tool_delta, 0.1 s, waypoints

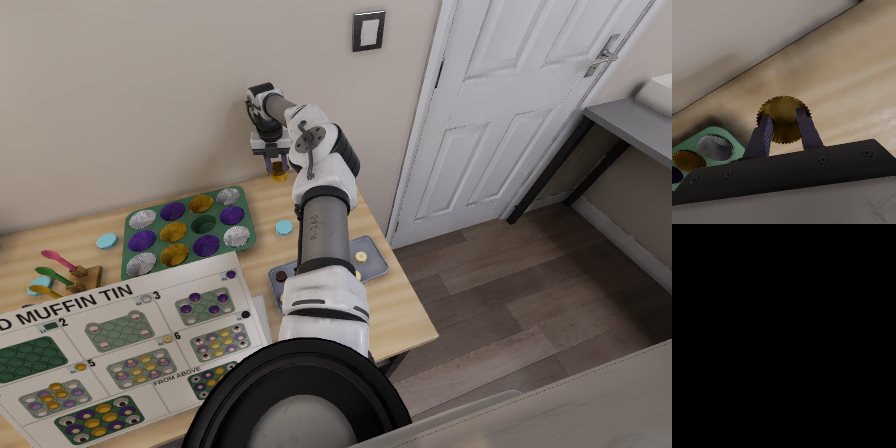R -178 586 672, -1 100 1, 100 1 8, 34. Base. Head -16 52. Camera 669, 0 79 61, 100 0 0

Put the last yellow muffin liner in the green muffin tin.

R473465463499499500502 B500500500 E503500
